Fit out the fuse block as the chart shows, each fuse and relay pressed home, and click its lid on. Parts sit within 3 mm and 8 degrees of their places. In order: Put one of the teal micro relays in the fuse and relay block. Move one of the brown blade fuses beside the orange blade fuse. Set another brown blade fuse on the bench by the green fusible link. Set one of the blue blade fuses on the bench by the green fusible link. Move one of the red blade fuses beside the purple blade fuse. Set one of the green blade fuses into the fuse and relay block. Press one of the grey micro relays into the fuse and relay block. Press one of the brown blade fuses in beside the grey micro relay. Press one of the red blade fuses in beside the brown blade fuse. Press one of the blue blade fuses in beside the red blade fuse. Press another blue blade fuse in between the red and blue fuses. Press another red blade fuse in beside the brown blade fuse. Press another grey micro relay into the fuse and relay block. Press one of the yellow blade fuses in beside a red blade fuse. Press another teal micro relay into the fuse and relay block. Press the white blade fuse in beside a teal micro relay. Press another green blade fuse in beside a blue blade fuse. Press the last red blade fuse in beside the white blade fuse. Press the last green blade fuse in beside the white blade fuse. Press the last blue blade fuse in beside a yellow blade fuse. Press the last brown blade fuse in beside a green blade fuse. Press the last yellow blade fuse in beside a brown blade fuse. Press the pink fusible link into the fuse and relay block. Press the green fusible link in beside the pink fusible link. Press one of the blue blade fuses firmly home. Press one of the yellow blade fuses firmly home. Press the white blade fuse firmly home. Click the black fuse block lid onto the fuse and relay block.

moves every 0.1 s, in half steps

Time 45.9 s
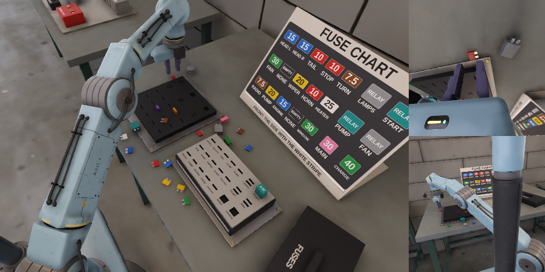C551 R481643435499600499586501551024e450608362

R498494500500480500500
R498488502500458500500
R497488504500440500500
R497494504502428500500
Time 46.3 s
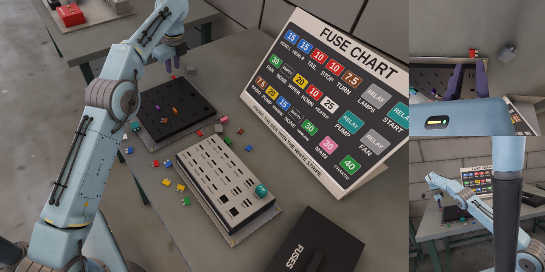C551 R481641436499600499564501577024e451610363

R495496505502424500500
R494494503502422500500
R495496505500422500500
R494494501500422500500
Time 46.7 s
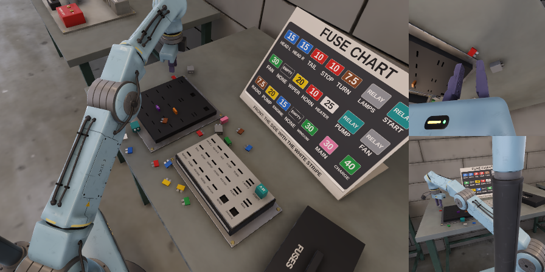C551 R480640437500600499509501600024e452611363

R494498501502422500500
R492496499502424500500
R492498499500422500500
R494500499500422500500
